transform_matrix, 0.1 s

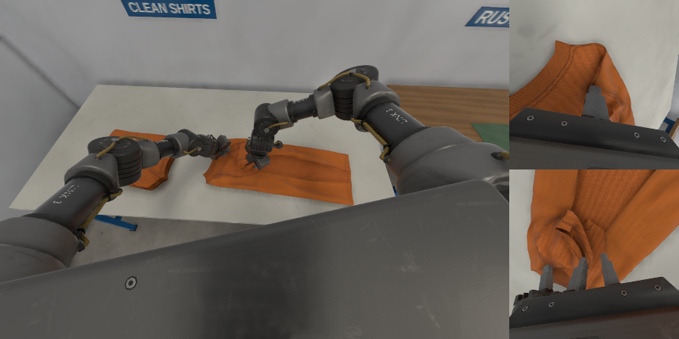R 501 -95 83, 18 8 -98, -91 -36 -20, 25. L 646 13 20, 43 -38 -82, 35 -76 54, 0. Base. Head -12 62. Camera 113 -13 766, 46 -10 -88, -21 -98 0
right matrix: 0.365 -0.913 0.184 0.501 -0.931 -0.356 0.081 -0.095 -0.009 -0.201 -0.980 0.083; gripper: 0.025
left matrix: 0.828 0.354 0.434 0.646 0.525 -0.761 -0.381 0.013 0.195 0.544 -0.816 0.020; gripper: 0.000
base: 0.000 0.000 0.000
head: -0.209 1.082

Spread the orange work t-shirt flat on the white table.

right matrix: 0.373 -0.908 0.191 0.512 -0.928 -0.364 0.081 -0.061 -0.004 -0.208 -0.978 0.072
left matrix: 0.829 0.355 0.433 0.646 0.525 -0.762 -0.379 0.013 0.195 0.542 -0.818 0.018
